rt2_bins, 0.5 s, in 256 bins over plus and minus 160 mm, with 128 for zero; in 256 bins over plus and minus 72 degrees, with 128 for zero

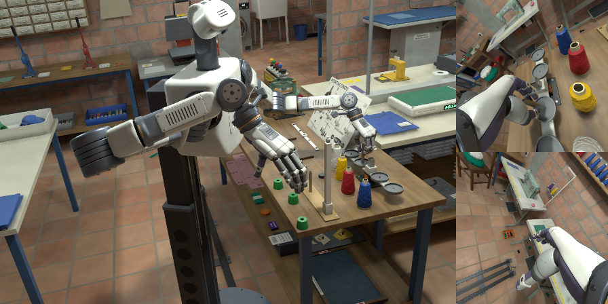R 358 -419 476, 0 -1 -100, 96 -29 0, 96, tips 15 -12 123, 21 106 124, 4 106 125, -13 107 122, -28 104 102. L 529 467 117, 0 0 -100, -77 64 1, 17, tips 15 -30 124, 24 -63 125, 6 -62 125, -10 -41 61, -21 -39 56. Base. Camera 549 -1262 976, -31 84 -44, 95 30 -10

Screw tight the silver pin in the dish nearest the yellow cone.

0 128 128 128 128 128 128 0 128 128 128 128 128 128 128 128 128 128 128 128 128 128 128 127 128 128 128 128 221 211 128 128 128 128 128 128 128 128 128 128 128 129 129 128 129 128 128 128
